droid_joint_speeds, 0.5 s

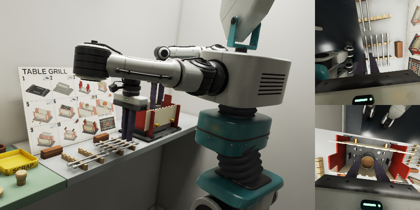R joints 105 5 -100 78 107 -85 56, 463 30 131, 0 -1 -100, -27 96 -1, 48. L joints 106 78 -111 137 89 -84 -16, 305 296 62, -1 0 -100, 96 27 -1, 14. Torso joints 390. Base. Camera -436 818 397, 73 -65 -21, -64 -76 12

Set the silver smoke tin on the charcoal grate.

[-0.03, -0.03, -0.01, 0.00, -0.02, 0.03, 0.02, 0.70, 0.00, 0.00, 0.00, 0.00, 0.00, 0.00, 0.00, 0.89, 0.000, 0.000, 0.000, 0.000]
